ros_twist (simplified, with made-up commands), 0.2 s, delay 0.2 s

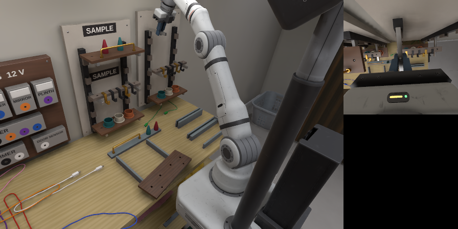R 729 -163 526, 34 3 -94, 8 -100 0, 11. Base. Camera -169 586 793, 59 -59 -55, -67 -74 8

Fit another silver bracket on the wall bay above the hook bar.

twist: {linear: {x: -0.001, y: 0.002, z: -0.035}, angular: {x: 0.00, y: 0.00, z: 0.00}}
gripper: {position: 0.000}
cmd_vel: {linear: {x: 0.000, y: 0.000}, angular: {z: 0.00}}
